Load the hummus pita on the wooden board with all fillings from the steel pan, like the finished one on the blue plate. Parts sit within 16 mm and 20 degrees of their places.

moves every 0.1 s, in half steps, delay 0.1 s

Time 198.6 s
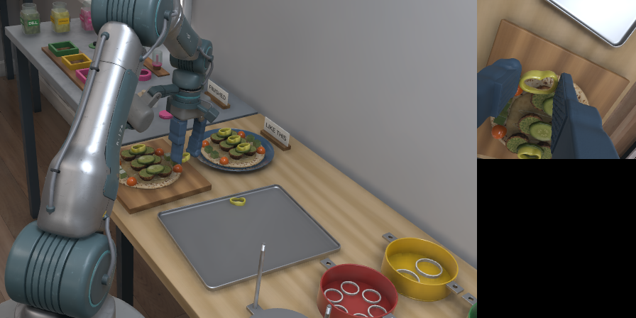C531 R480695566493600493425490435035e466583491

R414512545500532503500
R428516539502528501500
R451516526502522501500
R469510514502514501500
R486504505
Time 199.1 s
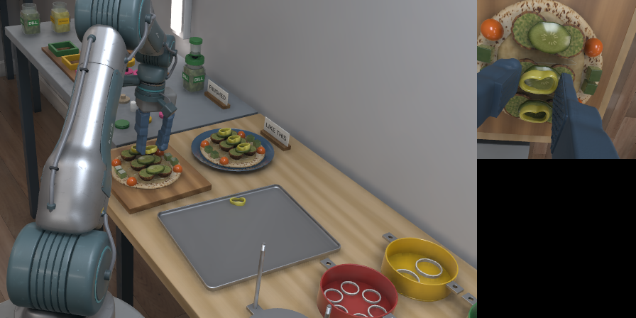C531 R462699576491599495411490455035e459588497

R497498500502502501500
hold
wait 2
R500498497
hold
R501498496
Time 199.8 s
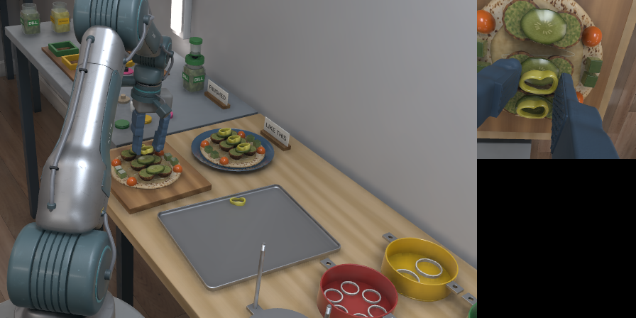C531 R461700577491599495411489456035e459588497

hold
hold
hold
R500508497501502498500
R501520498
R500526497500502500500
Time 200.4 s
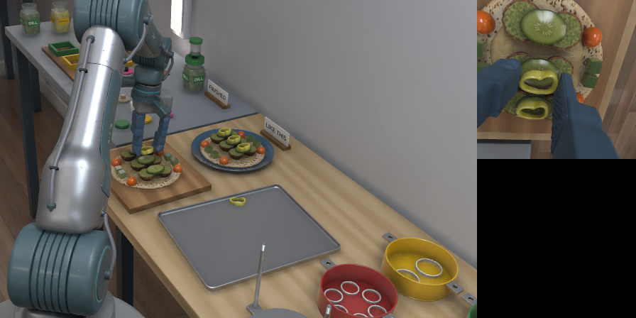C531 R461701577491600496410490457035e459589498

R501520498
hold
R501500496
hold
hold
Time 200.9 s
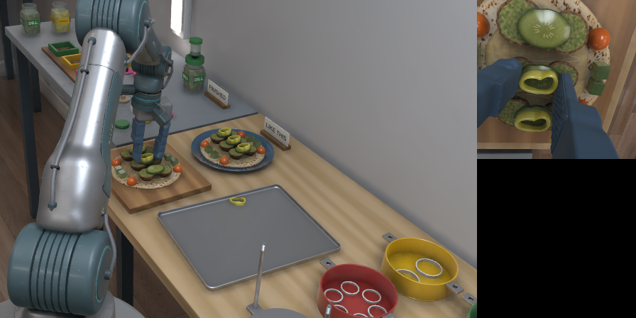C531 R461705577491599496410490458035e459590499

hold
R500498497500500500507
hold
hold
hold
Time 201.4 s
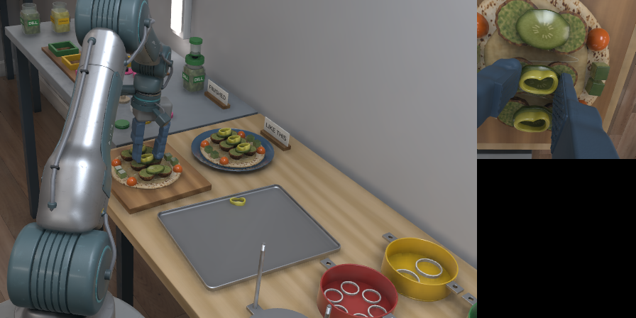C531 R461705577491599496410490458041e459590499

R500494497
R500488497
R500480497
R500470497
R504464495
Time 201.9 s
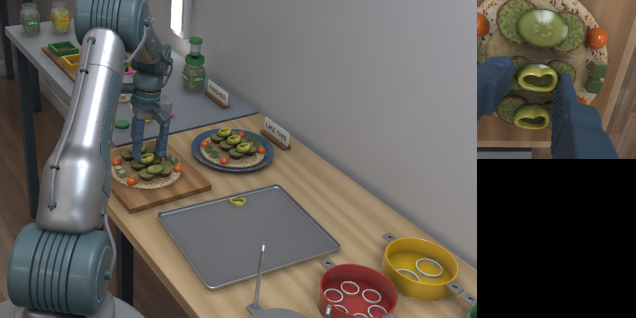C531 R461702577491599496410490458042e459589498

R514462491500502500500
R535466484500504500500
R559474474500506500500
R577484467500506500500
R586492462500508500500
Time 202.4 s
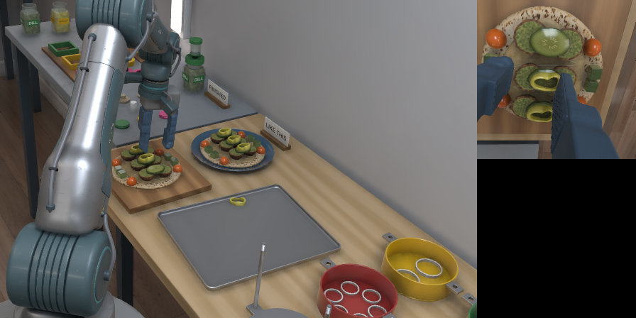C531 R469695573491599496409490460042e464584492

R589496461500508500500
R592498461500508500500
R592498461501506498500
R590498460500508497500
R590502460498508499500
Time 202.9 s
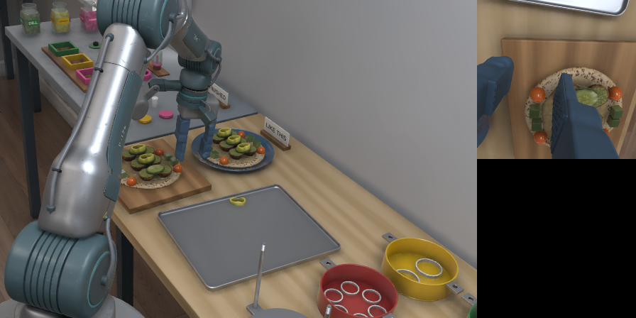C531 R492695564490599497406490466042e474582487

R592518461500508500500
R588538463500506500500
R575554466500506500500
R559558474498506499500
R539550482500506497500
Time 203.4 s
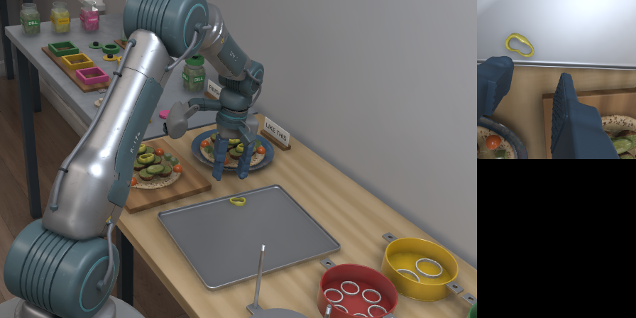C531 R513704555489599497405489472042e485586487

R523534490
R508516493
hold
hold
hold
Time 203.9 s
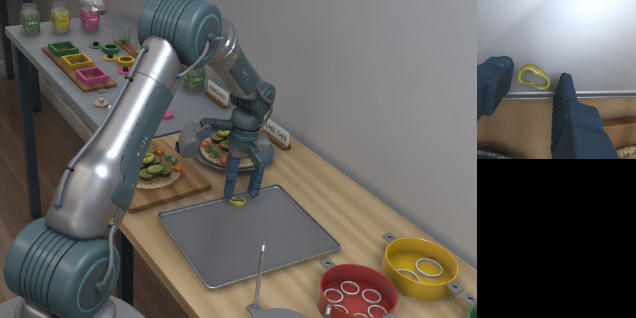C531 R517710554490599497404490474042e487588488

hold
R500506500
R500516500
R498524499
R498524499
R500520497
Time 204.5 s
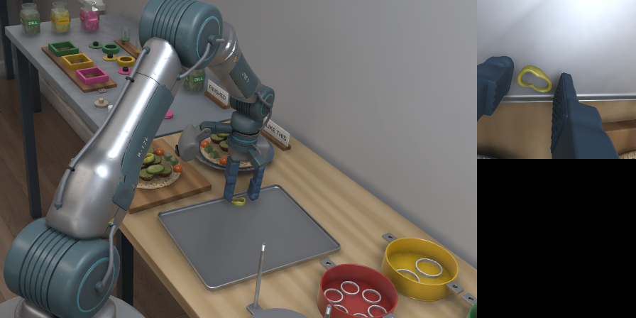C531 R517714554490599497404490474042e488590490

R501514498
hold
R501500498
hold
hold
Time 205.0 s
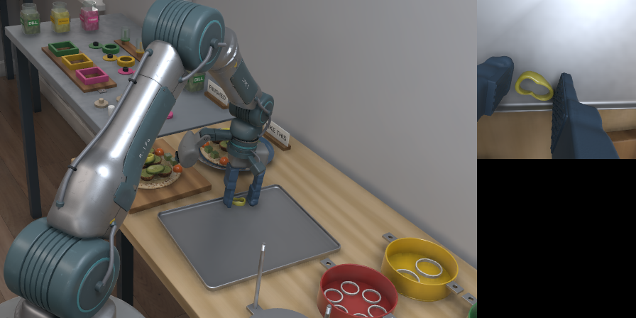C531 R518717554490600497404490474042e489591491

hold
R500498497500500500492
hold
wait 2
R500496497500500500497
hold
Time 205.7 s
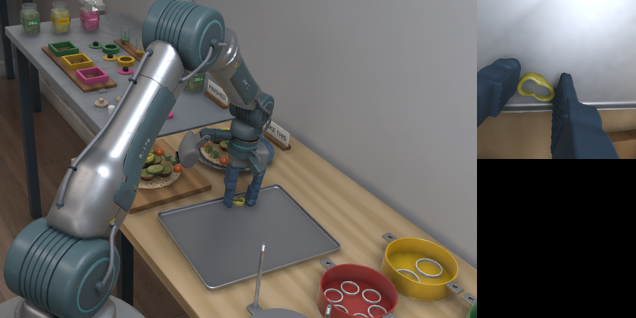C531 R518717554490599497404490474036e489591491

hold
hold
R498492499
R498484499
R500472497
R500460497502502501500
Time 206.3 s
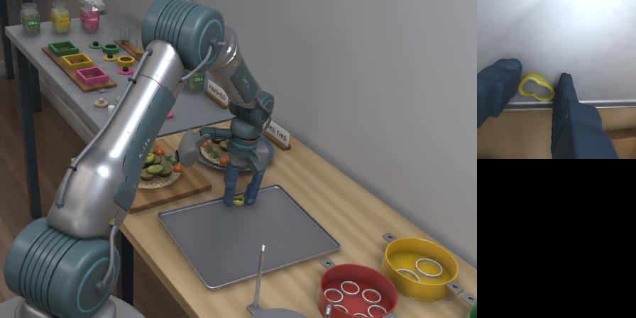C531 R517715554490599497404490474035e488590490

R494438501502512501500
R488422503500528500500
R476422509500546500500
R465438514500558500500
R458458516500564500500
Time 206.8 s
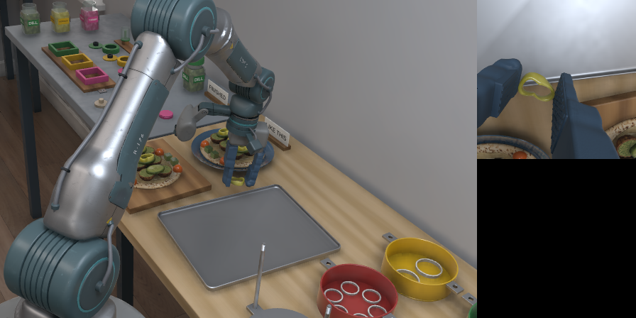C531 R514699555490599500401490497035e483582484

R457474518500566500500
R457486518500566500500
R457494518500566500500
R457498518500566500500
R458498516502566501500
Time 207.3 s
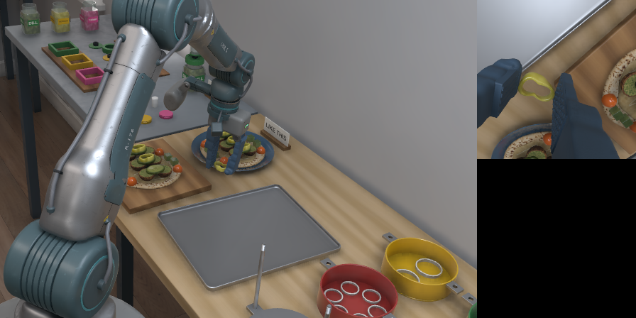C531 R503695561492600505415490552035e477579483

R458498516502566501500
R459496514500568500500
R458498516500566500500
R458498516500566500500
R458498516502566501500
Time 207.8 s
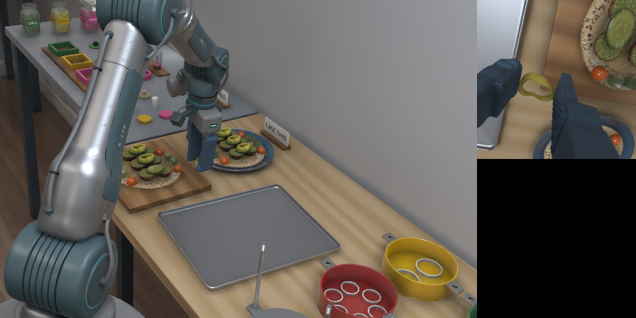C531 R493695565496600509459490591035e471578483

R458496516502566501500
R459496514501566498500
R458498516500566500500
R459502514500566500500
R462506514500566500500
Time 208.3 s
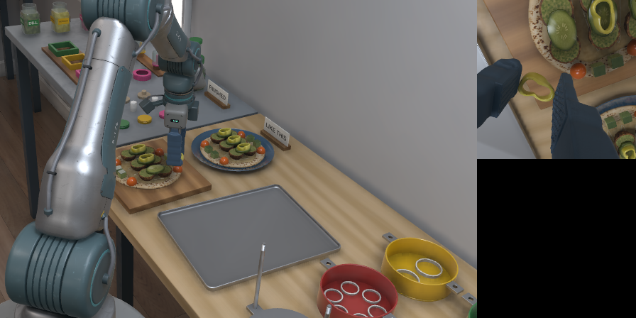C531 R482695570501600510516490598035e464579486

R464512511500564500500
R470516510500560500500
R480514507500544500500
R488510503500528500500
R494504498500514500500
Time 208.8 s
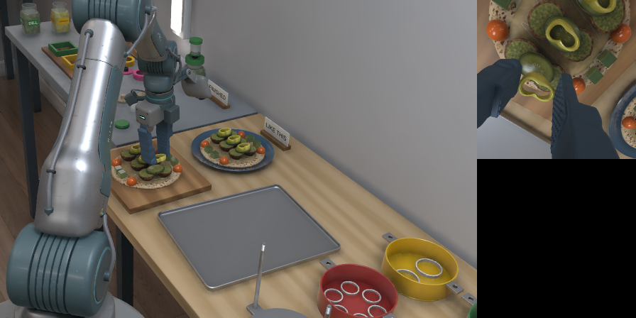C531 R474699573506600507560490580035e461582490

hold
hold
hold
R500510497
R500522497
R500526497
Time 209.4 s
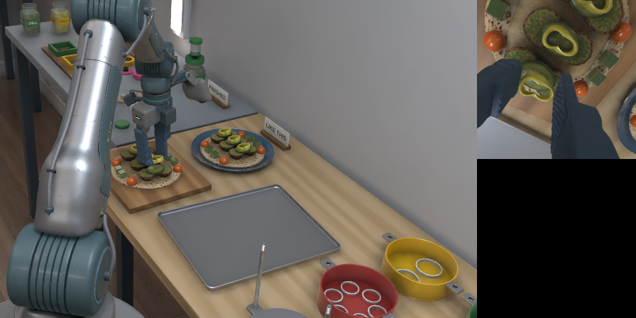C531 R474701573506600507563490577035e460583491

R500518497503500500500
R500508497
hold
hold
hold
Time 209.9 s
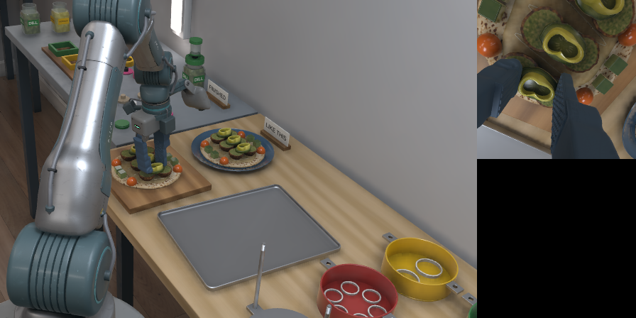C531 R474705573507599508563489577035e461583492

hold
hold
R501496498
hold
hold
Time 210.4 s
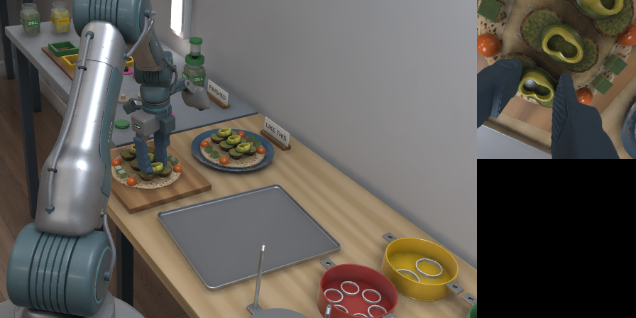C531 R474704573507599508563489577035e461583492

hold
R500496497500500500508
hold
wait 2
R502494497
R501488498
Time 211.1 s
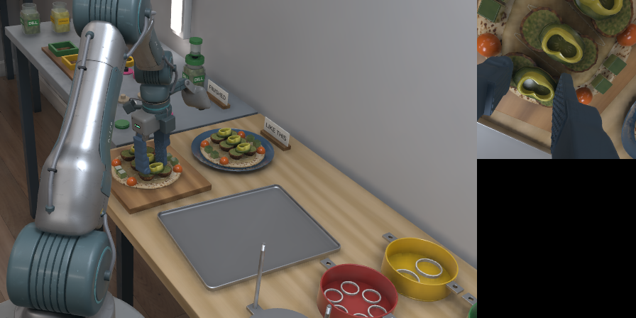C531 R474704573507599508563490577043e461583492

R501478498
R501466498
R501440498
R500410497
R500396497
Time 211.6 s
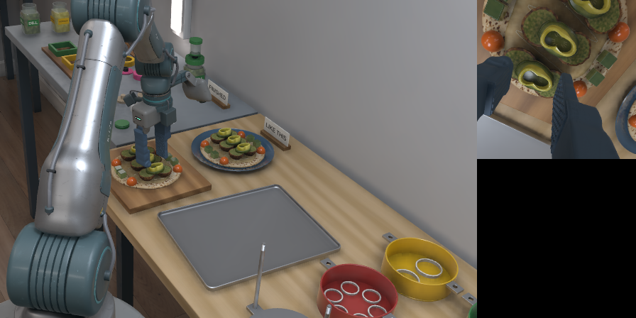C531 R474695574507599508563489577043e460579487

R500406497
R501432496
R500456497
R500476497
hold
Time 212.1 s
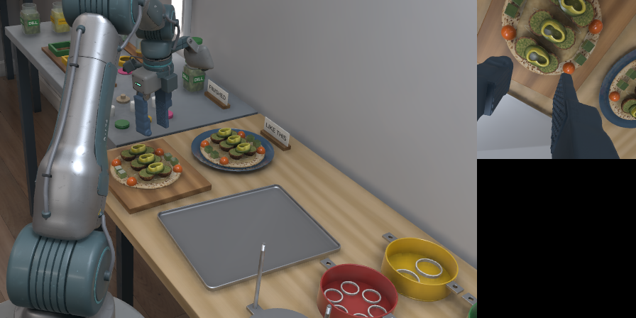C531 R474677574507599508563489577043e459575481

hold
R501498496
hold
hold
hold
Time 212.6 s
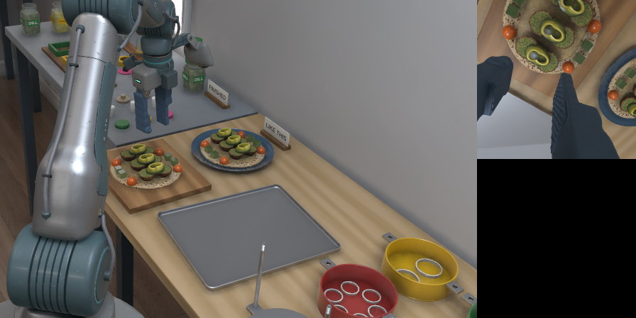C531 R474677573507599508563490577043e459575481

hold
hold
hold
hold
hold
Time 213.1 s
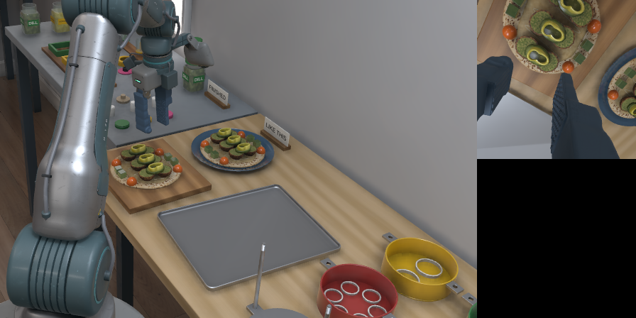C531 R474677573507599508563490577043e459575481

done
